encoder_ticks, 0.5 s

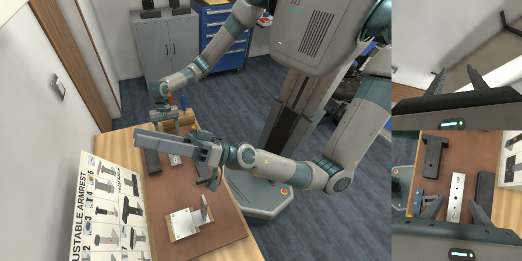R joints 18 28 -23 97 -131 89 -49, 560 -224 92, 10 34 -93, 96 -27 0, 78. L joints 23 14 -26 105 -36 -5 21, 737 62 509, 80 -42 43, 13 82 55, 63. Torso joints 907. Base. Camera 782 343 809, -37 -56 -74, -83 56 -1
2257,2370,1789,3155,558,3060,1495,78,2306,2206,1750,3245,1636,1990,2284,63,907,0,0,2048

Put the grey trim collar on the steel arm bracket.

2256,2370,1789,3155,559,3060,1494,78,2314,2131,1649,3224,1752,1815,2346,63,907,0,0,2048
